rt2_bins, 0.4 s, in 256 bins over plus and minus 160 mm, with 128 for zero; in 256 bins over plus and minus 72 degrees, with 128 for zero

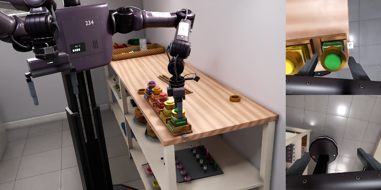R 464 -216 360, 0 0 -100, 0 -100 0, 110. L 355 310 104, 0 0 -100, 89 -46 0, 70. Base. Camera 1283 -353 639, -82 43 -36, 50 86 -10

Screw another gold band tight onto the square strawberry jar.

0 128 128 128 128 128 128 0 128 128 137 128 128 192 93 128 128 128
